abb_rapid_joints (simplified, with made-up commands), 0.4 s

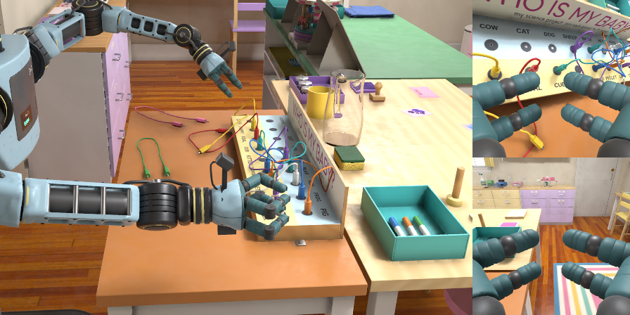R joints 110 84 -122 99 -40 -20 -138, 643 -458 226, 100 0 0, 0 -100 1, 19, tips 19 -18 109, 19 18 109, -19 18 109, -19 -18 109. L joints 118 65 -123 93 -59 33 -79, 625 273 167, 62 -48 -62, -20 -86 47, 19, tips 19 18 109, 19 -17 109, -19 -17 109, -19 18 109. Torso joints 562. Base. Camera 461 -1283 696, 10 90 -42, 100 -9 2
T_ROB_R: MoveAbsJ [109.8,83.6,-122.5,99.1,-40.1,-20.0,-138.4], v10, fine, tool0;
T_ROB_R: g_MoveTo 19.0;
T_ROB_R: Set_thumb [18.6,-17.6,109.5];
T_ROB_R: Set_index [18.6,17.6,109.0];
T_ROB_R: Set_middle [-18.6,17.8,109.1];
T_ROB_R: Set_ring [-18.6,-17.9,109.1];
T_ROB_L: MoveAbsJ [117.7,65.4,-122.9,93.2,-58.7,32.5,-79.3], v10, fine, tool0;
T_ROB_L: g_MoveTo 19.1;
T_ROB_L: Set_thumb [18.6,18.0,109.4];
T_ROB_L: Set_index [18.6,-17.3,109.1];
T_ROB_L: Set_middle [-18.6,-17.1,109.2];
T_ROB_L: Set_ring [-18.6,17.6,109.2];
Set_torso [562.2];
Set_base [0.0,0.0,0.0];

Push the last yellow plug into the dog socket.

T_ROB_R: MoveAbsJ [109.9,83.7,-122.5,99.2,-40.0,-19.9,-138.6], v10, fine, tool0;
T_ROB_R: g_MoveTo 18.7;
T_ROB_R: Set_index [18.6,17.4,108.9];
T_ROB_R: Set_middle [-18.6,18.0,109.1];
T_ROB_R: Set_ring [-18.6,-18.6,109.4];
T_ROB_L: MoveAbsJ [125.4,57.2,-124.1,91.8,-65.3,59.1,-46.1], v100, fine, tool0;
T_ROB_L: Set_thumb [18.6,18.2,109.5];
T_ROB_L: Set_index [18.6,-17.6,109.3];
T_ROB_L: Set_middle [-18.6,-17.3,109.4];
T_ROB_L: Set_ring [-18.6,17.9,109.3];
